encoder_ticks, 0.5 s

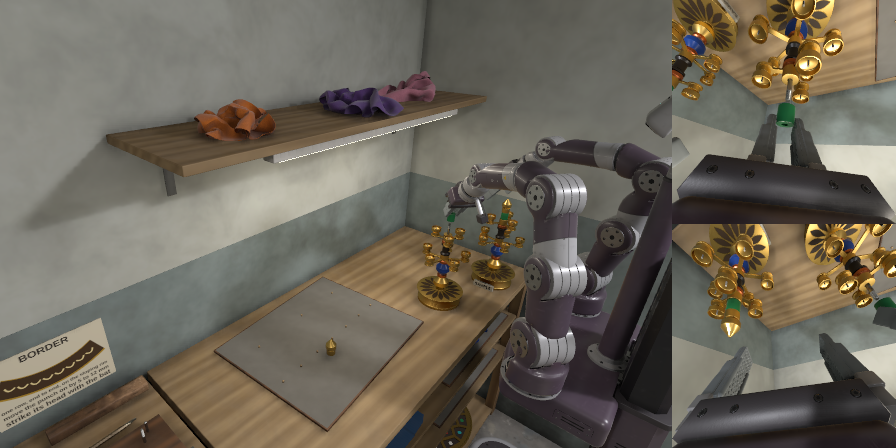R joints 15 -19 -6 121 1 47 -1, 372 -271 378, 59 -15 -79, 25 97 0, 94. L joints -38 6 1 100 0 32 0, 447 -110 336, 52 -40 -75, 61 79 0, 23. Torso joints 595. Base. Camera -61 1011 843, 60 -67 -43, -74 -67 2
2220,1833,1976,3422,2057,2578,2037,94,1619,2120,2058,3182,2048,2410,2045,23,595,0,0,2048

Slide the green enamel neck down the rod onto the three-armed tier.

2220,1833,1976,3422,2057,2578,2037,94,1618,2122,2065,3189,2047,2393,2047,0,595,0,0,2048
